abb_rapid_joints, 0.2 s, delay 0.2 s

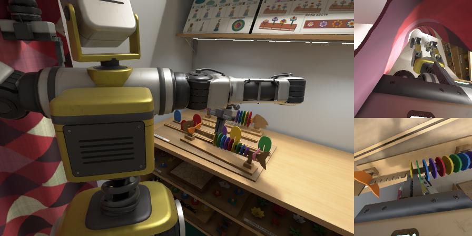R joints 94 95 -106 108 -80 83 69, 293 -427 124, -14 21 -97, -84 -54 0, 3. L joints 17 133 37 130 157 -95 52, 186 213 433, 0 0 -100, 0 -100 0, 110. Torso joints 439. Base. Camera -441 -54 520, 90 -21 -38, -21 -98 3
T_ROB_R: MoveAbsJ [93.6,94.8,-106.3,108.3,-80.2,83.3,68.7], vmax, fine, tool0;
T_ROB_R: g_MoveTo 3.3;
T_ROB_L: MoveAbsJ [17.3,133.1,36.6,129.9,157.4,-94.7,51.7], vmax, fine, tool0;
T_ROB_L: g_MoveTo 110.0;
Set_torso [438.6];
Set_base [0.0,0.0,0.0];

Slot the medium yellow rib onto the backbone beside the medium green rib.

T_ROB_R: MoveAbsJ [93.5,94.8,-106.3,108.3,-80.3,83.3,68.3], vmax, fine, tool0;
T_ROB_R: g_MoveTo 18.3;
Set_base [-0.1,0.0,0.0];
